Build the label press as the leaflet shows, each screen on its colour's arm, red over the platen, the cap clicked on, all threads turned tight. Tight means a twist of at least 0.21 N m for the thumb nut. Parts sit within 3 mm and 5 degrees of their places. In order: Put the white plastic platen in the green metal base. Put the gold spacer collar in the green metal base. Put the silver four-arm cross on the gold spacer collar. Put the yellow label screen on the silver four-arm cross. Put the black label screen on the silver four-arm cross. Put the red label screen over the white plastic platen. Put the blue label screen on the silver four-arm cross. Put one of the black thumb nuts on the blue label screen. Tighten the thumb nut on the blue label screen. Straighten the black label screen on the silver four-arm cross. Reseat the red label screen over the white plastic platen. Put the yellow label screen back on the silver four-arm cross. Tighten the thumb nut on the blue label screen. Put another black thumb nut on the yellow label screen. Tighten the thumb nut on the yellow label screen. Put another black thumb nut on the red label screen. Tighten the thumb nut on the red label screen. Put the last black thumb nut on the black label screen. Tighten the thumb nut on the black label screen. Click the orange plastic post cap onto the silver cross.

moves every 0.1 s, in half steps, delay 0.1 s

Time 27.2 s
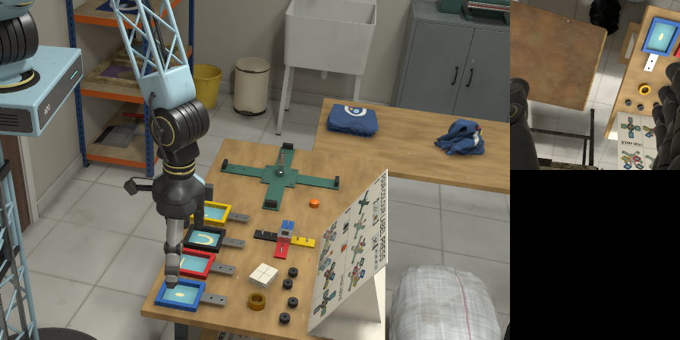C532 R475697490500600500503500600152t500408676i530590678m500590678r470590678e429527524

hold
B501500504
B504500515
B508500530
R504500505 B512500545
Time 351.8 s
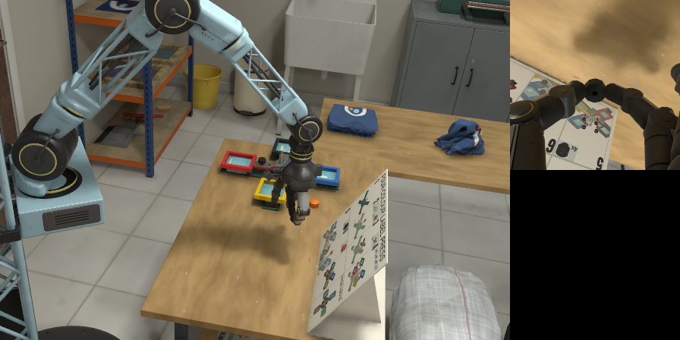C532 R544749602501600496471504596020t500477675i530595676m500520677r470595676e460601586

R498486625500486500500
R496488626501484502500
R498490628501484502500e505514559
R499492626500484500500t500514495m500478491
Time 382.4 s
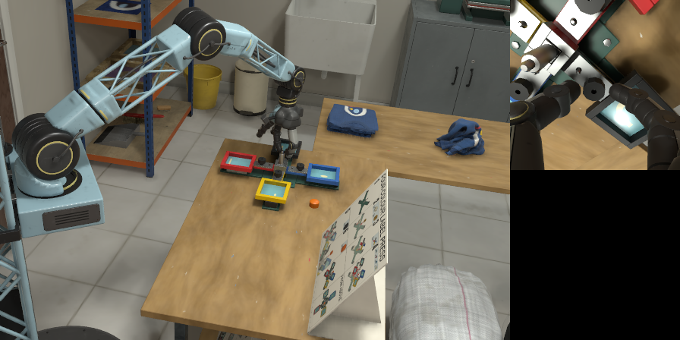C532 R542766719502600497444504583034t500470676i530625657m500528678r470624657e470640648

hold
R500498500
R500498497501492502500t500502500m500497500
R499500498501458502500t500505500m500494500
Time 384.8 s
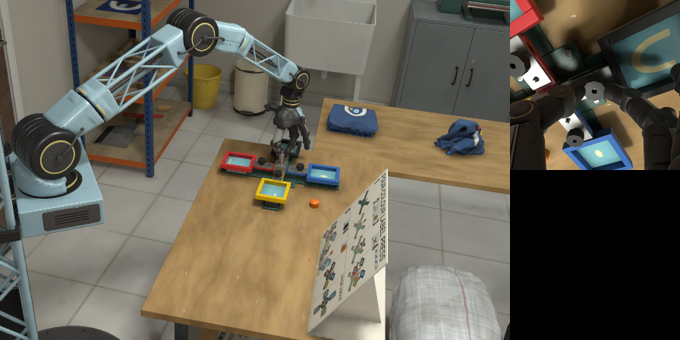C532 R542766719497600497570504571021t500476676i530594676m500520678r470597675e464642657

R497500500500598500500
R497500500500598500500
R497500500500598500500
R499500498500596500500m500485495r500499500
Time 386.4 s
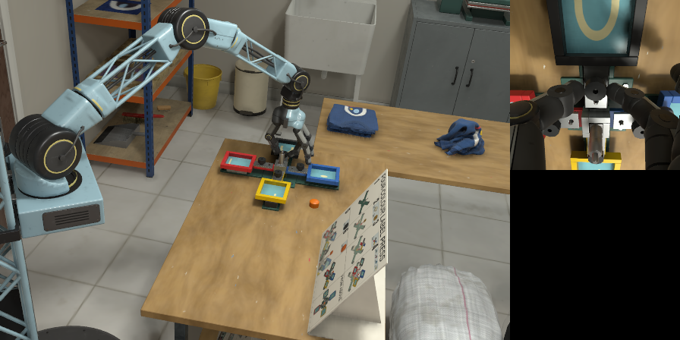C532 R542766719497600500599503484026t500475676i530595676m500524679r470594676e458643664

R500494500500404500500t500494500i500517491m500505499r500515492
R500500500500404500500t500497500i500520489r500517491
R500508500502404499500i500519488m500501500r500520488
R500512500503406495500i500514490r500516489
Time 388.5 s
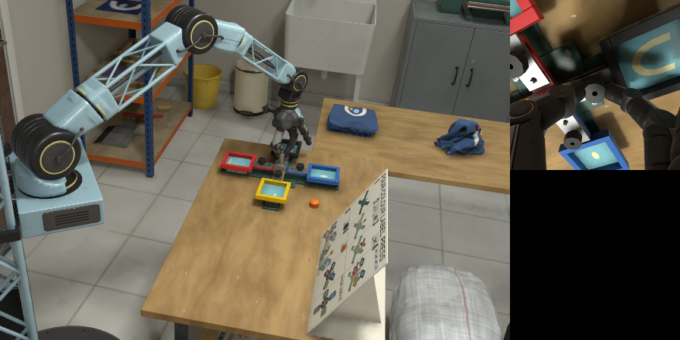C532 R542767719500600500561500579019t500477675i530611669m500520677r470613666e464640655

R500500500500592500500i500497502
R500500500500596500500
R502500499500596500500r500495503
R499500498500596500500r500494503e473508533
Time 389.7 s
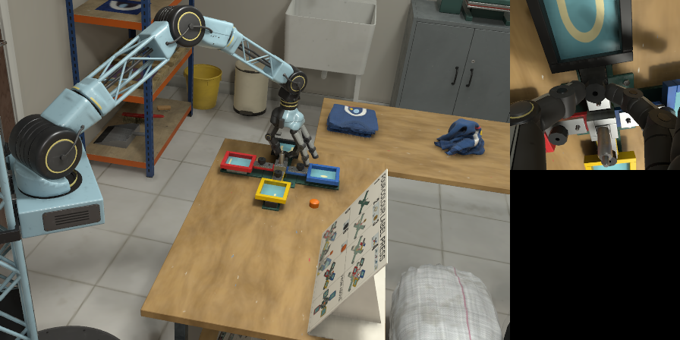C532 R542767719500600500592500461020t500478675i530607671m500520677r470596676e455642666

R499500498498494501500m500501500
R500500500500490500500
R500500500500480500500t500499500r500501500
R502500499500452500500t500498500m500501500
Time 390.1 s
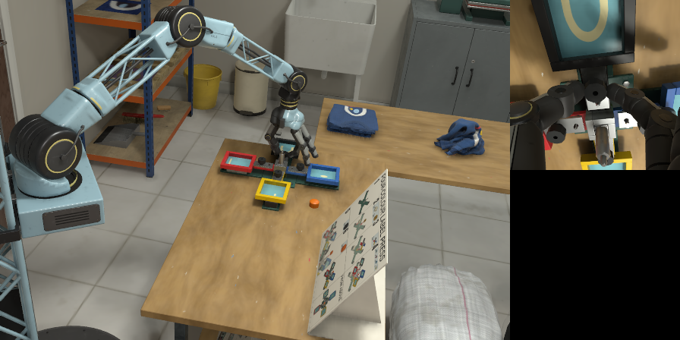C532 R542767719500600500594500466024t500476675i530607671m500523678r470597675e455642666

R502500499500422500500t500496500m500503500
R502498499500406500500m500503499
R500498500500404500500t500498500
R500498500501422502500i500508494m500501500r500512493
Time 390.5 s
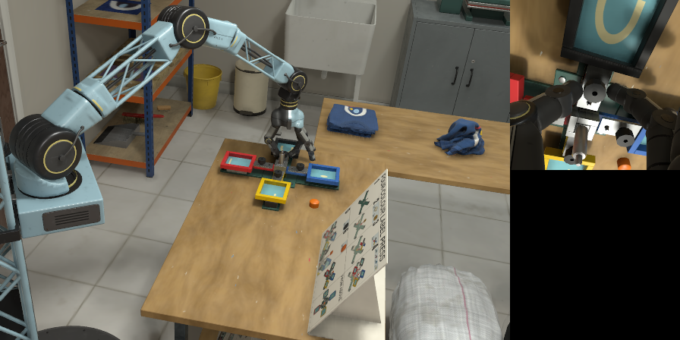C532 R542767719501600500599499514029t500473675i530607671m500525678r470598675e458641662

R500498500501460502500t500499500i500513491m500501501r500516490
R500498500500488500500i500514489m500501501r500519488
Rt500499500i500510492r500515489
Ri500507494m500501500r500511492
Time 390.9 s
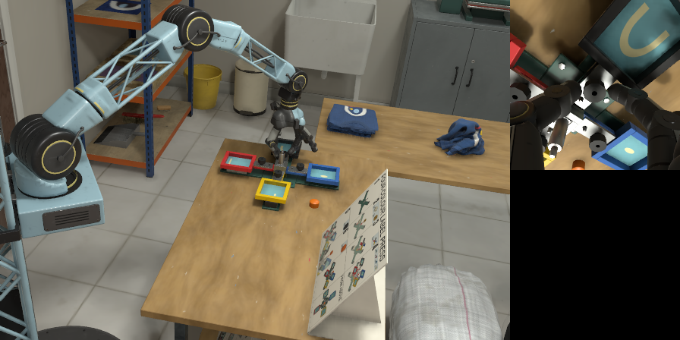C532 R542766719500600500588500548032t500472675i530617663m500527678r470613666e461640659

Rt500502500m500497500r500507494
Rt500505500m500495500
Rt500504500
Rt500504500m500495500
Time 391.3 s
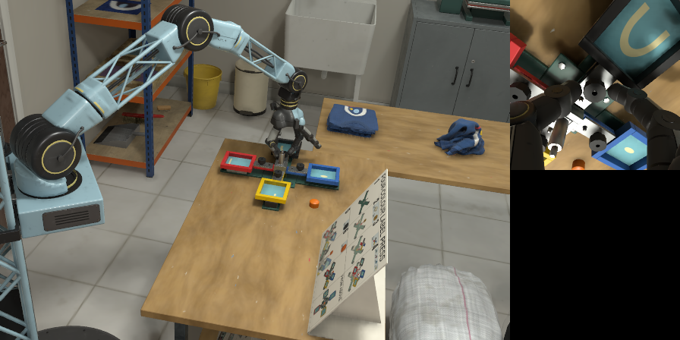C532 R542766719500600500588500548029t500473675i530624657m500525678r470624657e461640659

Rt500504500m500495500
Rt500499500m500499500
Rt500510497i500497502m500484494r500498502
Rt500521491i500493506m500467484r500495505
Rt500531485i500492506m500455473r500492507
Ri500492506m500457475r500492507
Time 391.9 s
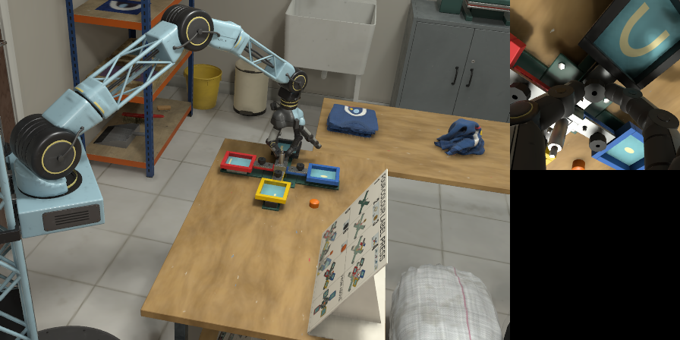C532 R542767719500600500588500548020t500476675i530621660m500520678r470623659e461640659

Rt500530486i500492506m500456475r500492506
Ri500492505r500492506
R500500500500516500500i500492505r500493505
R497500500500548500500i500492505m500456474r500493505
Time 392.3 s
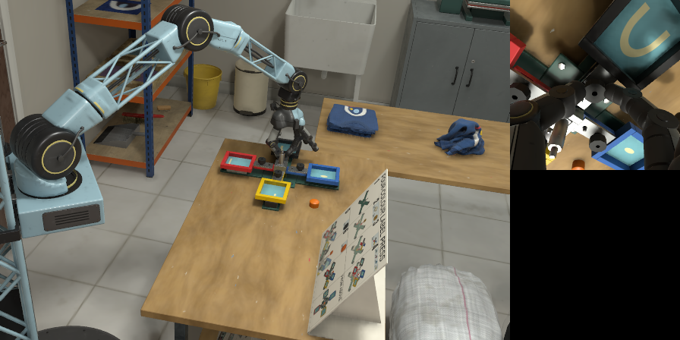C532 R542767719500600500588500548019t500477675i530611667m500520677r470613667e461640659

R497500500500574500500i500492505
R497500500500582500500i500492505r500498501
R497500500500584500500i500491504
R496500498500584500500
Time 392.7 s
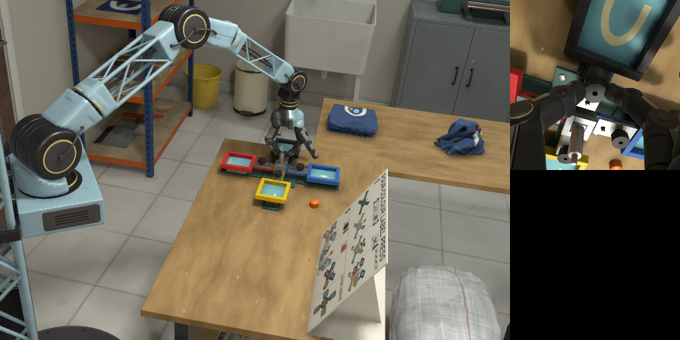C532 R542767719501600500600499506019t500478675i530602673m500520677r470606671e458641663

R496498498500570500500i500495502r500498501
R496500501498540501500r500496502
hold
Rr500496502
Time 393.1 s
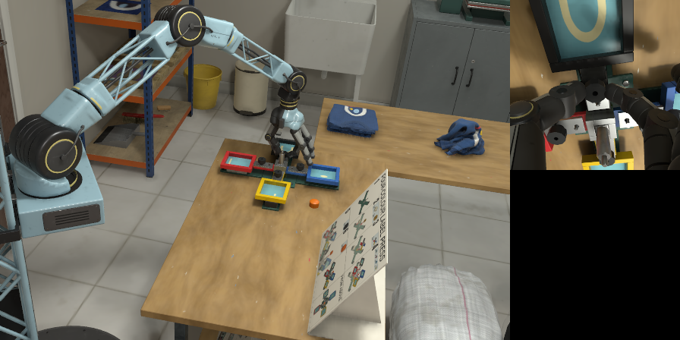C532 R542767719501600500592499462019t500478675i530595676m500520677r470605672e455642666

R496498498501502502500r500496502
hold
Rr500496502
R497500500500502500500t500517494m500473489r500499500
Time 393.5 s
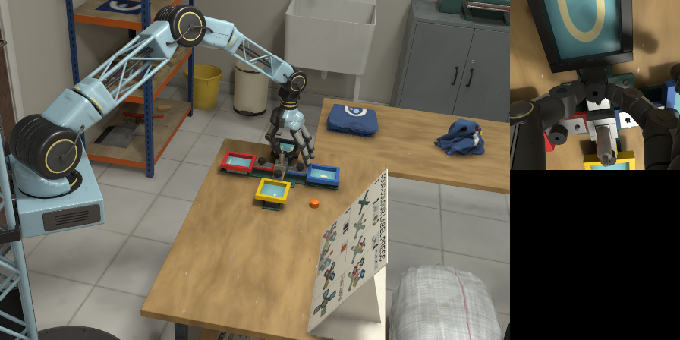C532 R542767719500600500592500461019t500478675i530594676m500520677r470600674e455642666

R499500498500500500500t500502500m500497500r500501499
R500500500500498500500t500499500m500500501r500503499
R500500500498498501500m500500499
R500500500498494501500t500499499m500500499
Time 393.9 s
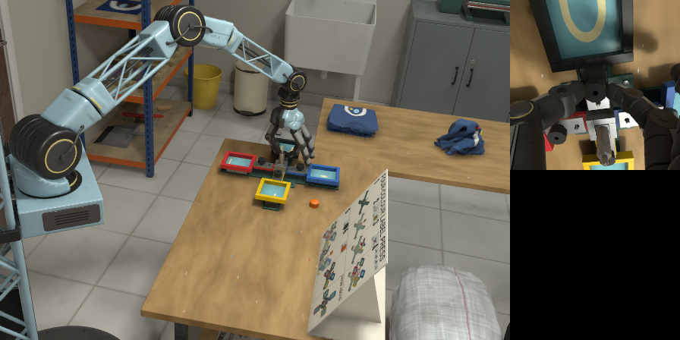C532 R542767719501600500593499463023t500476675i530594676m500522679r470600674e455642666

R500502500500488500500m500500499
R500500497501472502500t500496499m500503499
R500498497501448502500t500496500
R502498499500442500500t500497500e509496489
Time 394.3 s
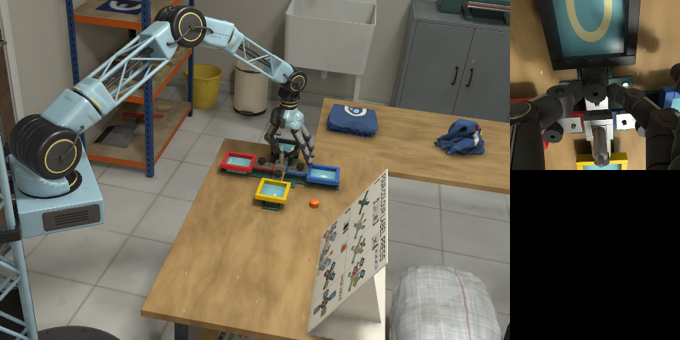C532 R542767719500600500596500473026t500475675i530594676m500524678r470601674e456642665

R498498501500466500500t500499501i500514493m500502501r500510493
R498498501500490500500t500499501i500520489r500516489
Rt500499501i500520488r500518487
Ri500516489r500514490
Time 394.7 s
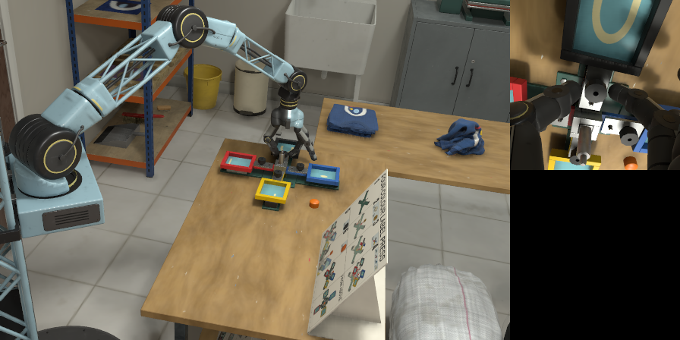C532 R542766719500600500600500499032t500472675i530605671m500527678r470609669e457641664

R500500500i500512491r500508493
Rt500501500i500508493m500498500r500505496
Rt500504500i500504496m500495500
Rm500495500
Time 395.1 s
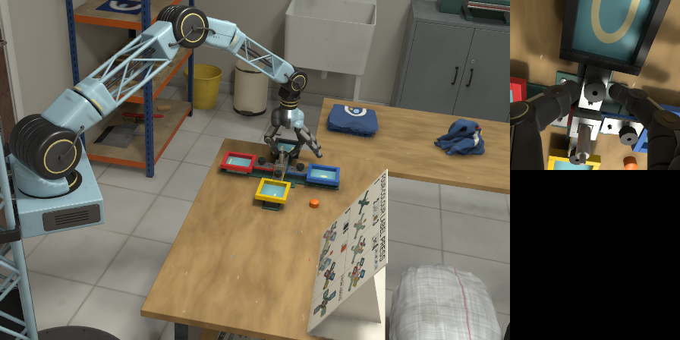C532 R542766719500600500600500499032t500471676i530623659m500527678r470623658e457641664

Rt500504500m500495500
Rt500504500m500495500
Rt500504500m500500499
Rt500509497i500498502m500484494r500499501
Rt500520492i500495504m500467485r500495504
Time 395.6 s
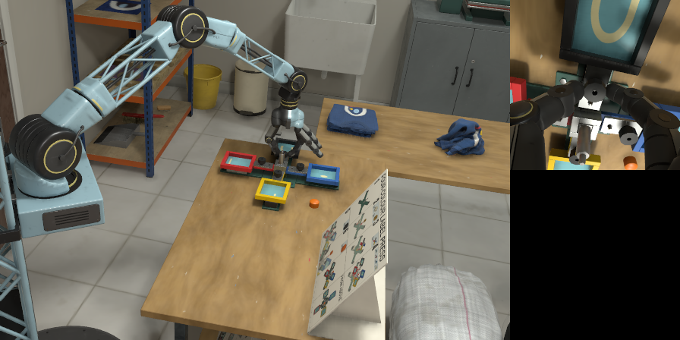C532 R542766719500600500600500499024t500476676i530624657m500523678r470625657e457641664

Rt500530485i500493506m500453473r500491507
R500500500i500492506m500455474r500492506
R498500501500502500500t500530486i500492506m500455474r500492506
R497500500500518500500t500529486i500492506r500492505
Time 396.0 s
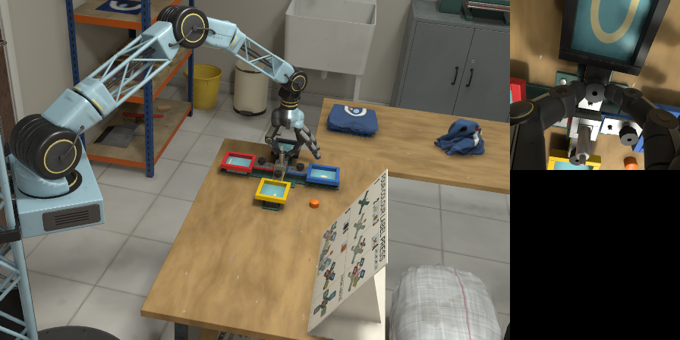C532 R542767719500600500600500498019t500477675i530617663m500520677r470616664e457641664

R497500500500540500500i500492505r500492505
R496500501500552500500i500492505r500492505
R496500501500552500500i500492505r500492505
R496500501500536500500t500528487i500492505r500492505
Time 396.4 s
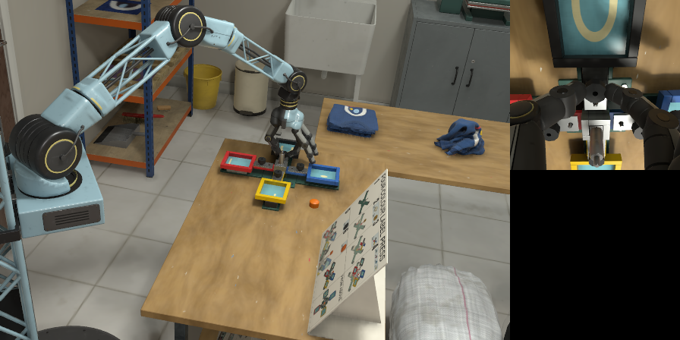C532 R542767719501600500596499471019t500478675i530607670m500520677r470606670e455642666

Ri500492504r500491504
Ri500492504r500493503
Ri500494503r500494502
Rt500523490m500462481r500498501
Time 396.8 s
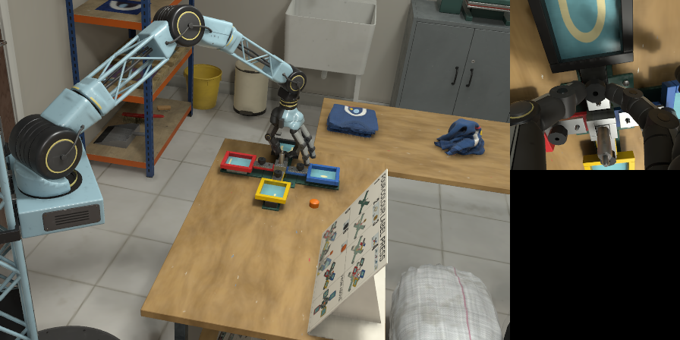C532 R542767719501600500592499462019t500478675i530598675m500521678r470596675e454642667

R497498500t500509497i500501499m500484495r500501500
Rt500499500i500504498m500499500r500503499
Rm500500499r500502499
R497500500t500499500i500502499
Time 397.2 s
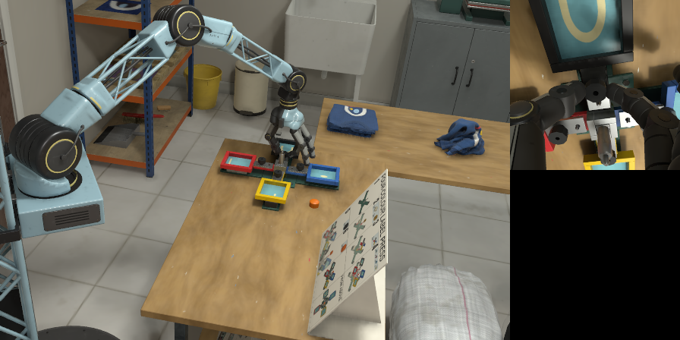C532 R542766719501600500592499461023t500477675i530598675m500523679r470597675e454642667

Rm500499499
R499494498t500497500m500500499
R499478498t500492500i500508496m500505500r500508496
R499460498t500489500i500516490m500510499r500515492
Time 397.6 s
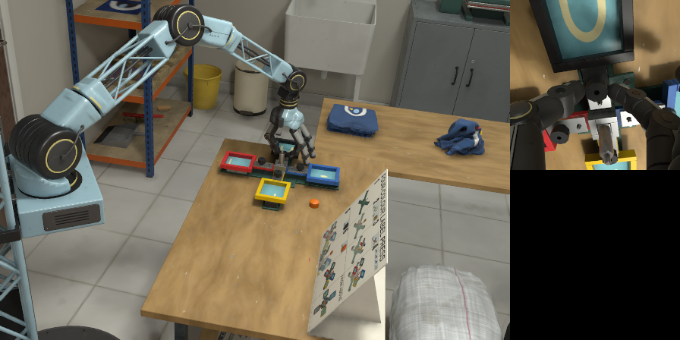C532 R542766719500600500592499461027t500475675i530599674m500525678r470598675e454642667

R500432497t500487501i500519488m500513500r500516490
R504408492t500488501i500516489m500511500r500516489
R514396470t500492500i500510493r500513490
R525402442498498501500t500496500i500506495m500502500r500509493
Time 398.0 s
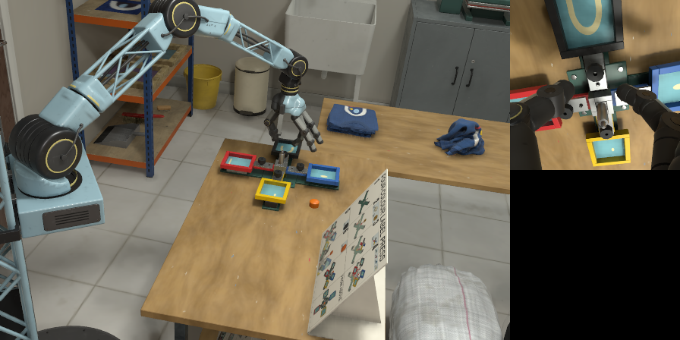C532 R542750717501600500592499461053t500462676i530620661m500538678r470617663e452635664

R537440411500496503500i500503497r500505496
R546484390r500503498
R553518380500498500500i500504496
R553530380500496500500i500505496
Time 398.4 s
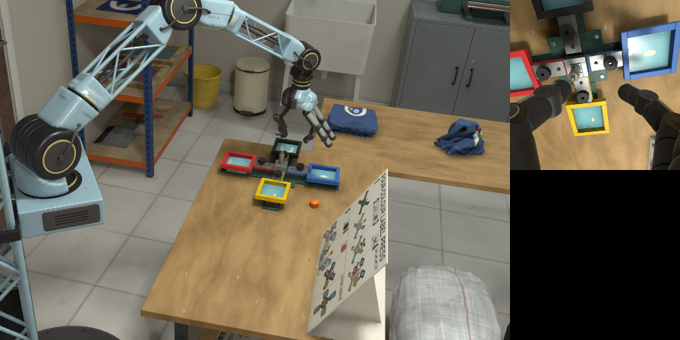C532 R550741698500600500593500462056t500459676i530620661m500539678r470625657e454626654

R550538382
R549546385498498501500e540512464
R543558396498496501500i500501499
R537564411
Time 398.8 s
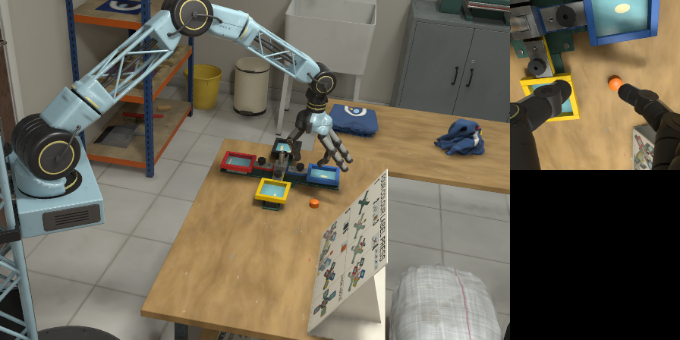C532 R561750674500600500594500465056t500459676i530625657m500539678r470625657e462626645

R527570433
R518570456
R507558481500498497500
R502544493
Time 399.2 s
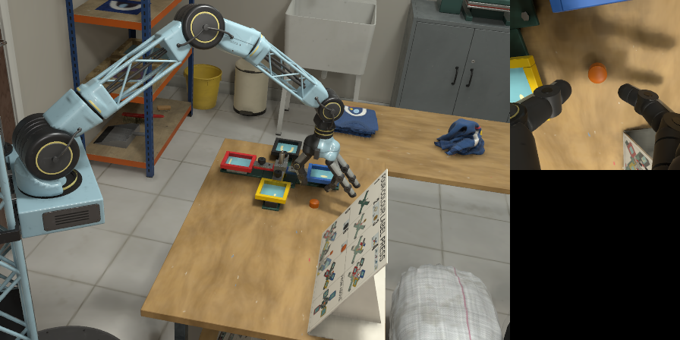C532 R566764661499600500594501466056t500459676i530625657m500539678r470625657e471632640

R502524499
R500510500
hold
hold
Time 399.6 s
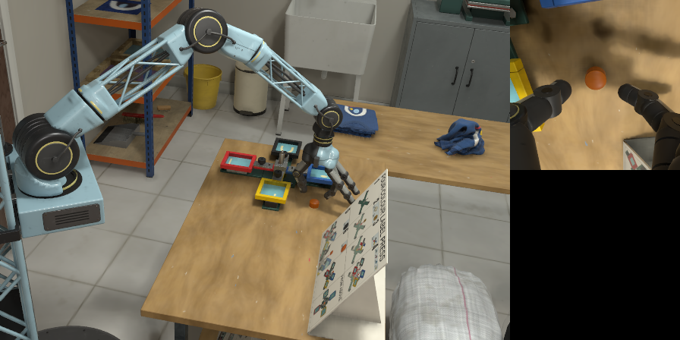C532 R566769661500600500594500466056t500459676i530625657m500539678r470625657e472635640

R500512500t500501500m500499500
R502526499t500505500m500496500
R500534497t500508500m500492500
R500532500t500511500m500490500
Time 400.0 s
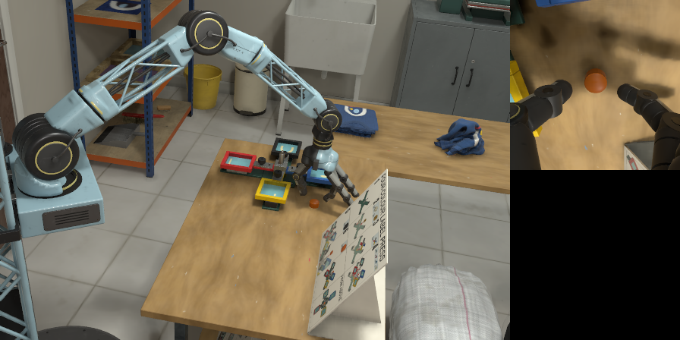C532 R566772661500600500594500466052t500461676i530625657m500537678r470625657e473636640

R497526500t500512500m500489500
R500520500t500512500m500489500
R500510500t500503499i500499500m500495499
Rt500513496i500496503m500481493r500497502
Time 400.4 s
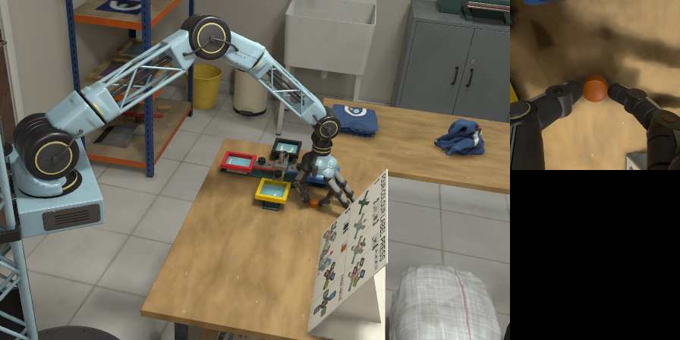C532 R566777661500600500594500466027t500474676i530625657m500525678r470625657e475639641

Rt500523491i500493506m500465484r500494505
Rt500531486i500492506m500456476r500493506
Ri500492506m500457477r500492506
Rt500530486i500492506m500457477r500492506
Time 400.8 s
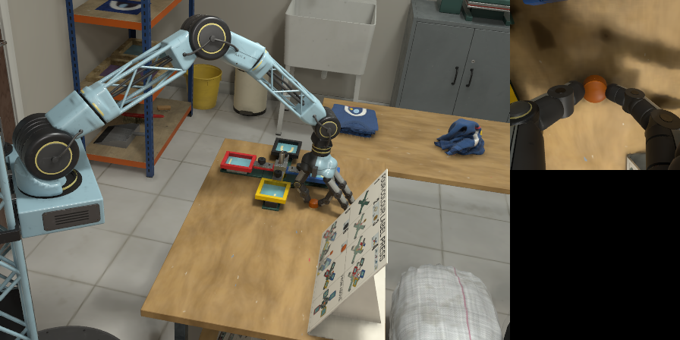C532 R566777661500600500594500466023t500476675i530617663m500522677r470619662e475640641

Ri500492505r500492506
Ri500492505r500492505
Ri500492505r500492505
Ri500492505r500493504
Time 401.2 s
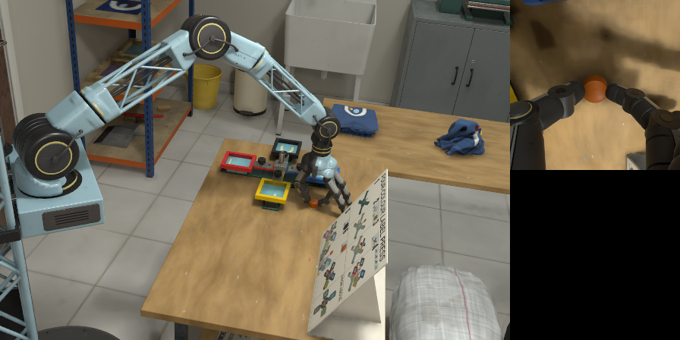C532 R566777661500600500594500466023t500476675i530607669m500522677r470608670e475640641

Ri500492505r500492504
Ri500492504
R500496500r500494503
R500480500i500496502r500494503
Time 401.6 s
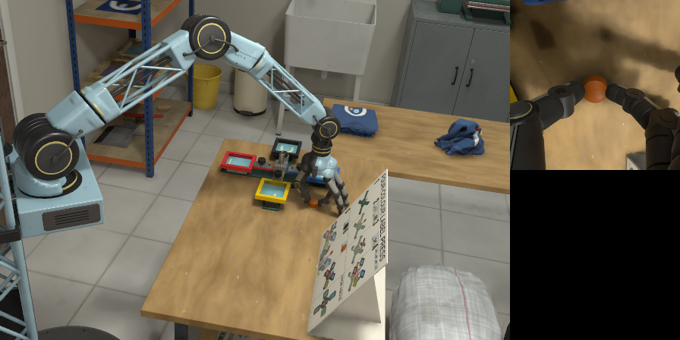C532 R566777661500600500594500466023t500476675i530598675m500522677r470600674e475640641

R498462501
R494438508
R486426520
R472418544
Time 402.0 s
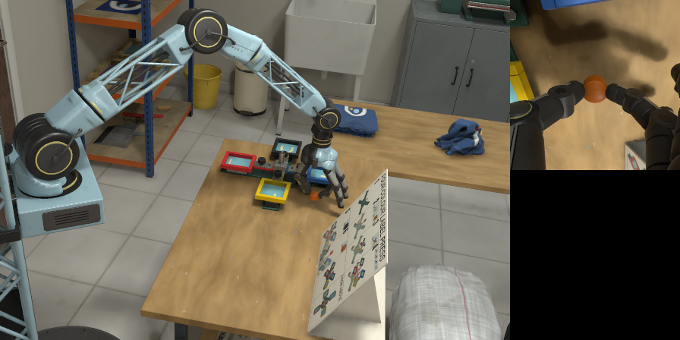C532 R565768662501600500594500466023t500476675i530595676m500522677r470595676e472635640

R458422565498500501500
R446430579
R443438585
R441442589
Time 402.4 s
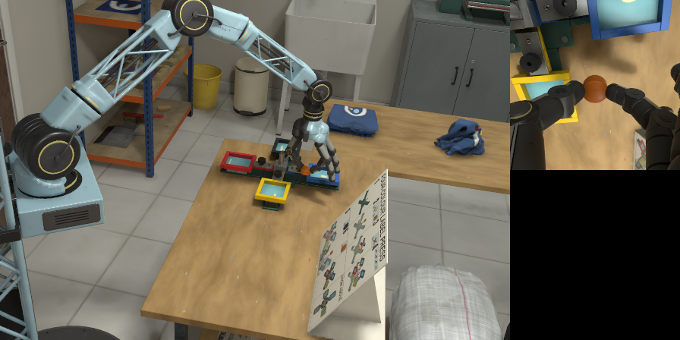C532 R556752676500600500594500466023t500476675i530595676m500522677r470595676e462626644

R441448589
R443456585e452484533
R450468577e459492532
R461494562
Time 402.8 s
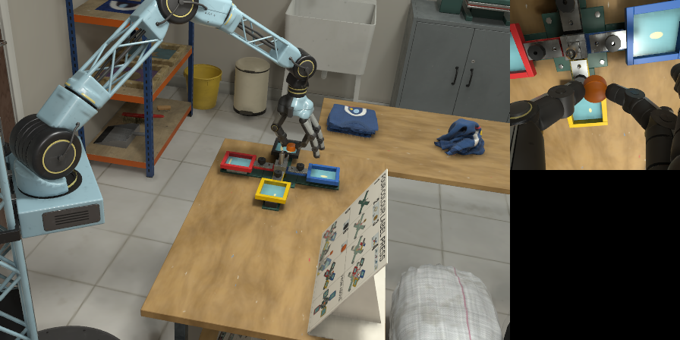C532 R544742694500600500594499466023t500476675i530595676m500522677r470595677e452620650

R471520546
R484534524
R495534510
R500520500
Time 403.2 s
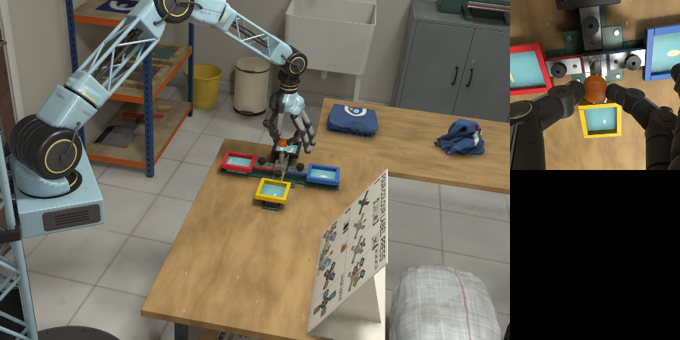C532 R539746702500600499594500466023t500476675i530595676m500522677r470595677e448622656

hold
hold
hold
R503506500
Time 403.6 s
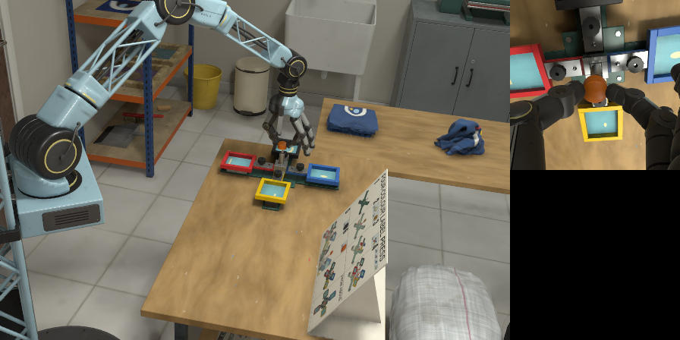C532 R539747702500600500594500466023t500476675i530595676m500522677r470595677e449623656

R504512499
R503512500
R502510499
R500510500
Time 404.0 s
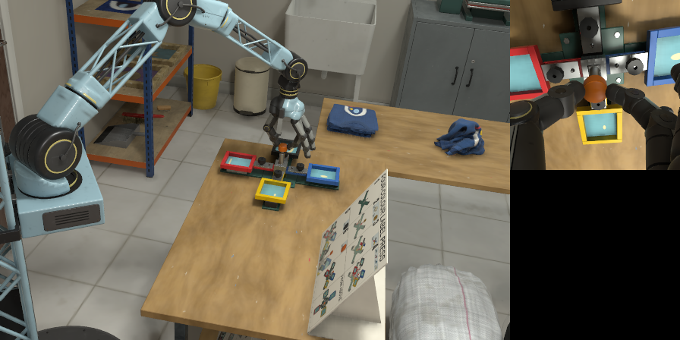C532 R539749702500600500594500466023t500476675i530595676m500522677r470595677e449624656

R500510500
R500510500
R499510498
R500512500
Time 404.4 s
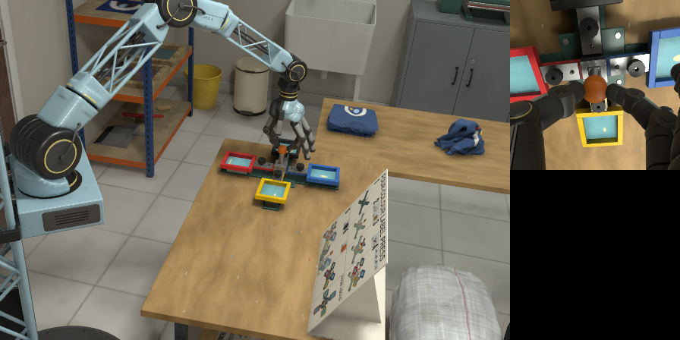C532 R539752702500600500594500466023t500476675i530595676m500522677r470595677e450625657

R500510500
R500506500
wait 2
R500510500
R500516500
R500520500
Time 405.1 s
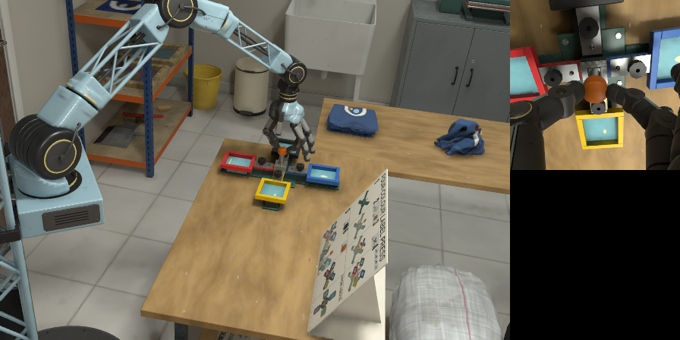C532 R539753702500600500594500466023t500476675i530595676m500522677r470595677e450625657

R500524500
R500528500
R500530500
R500532500
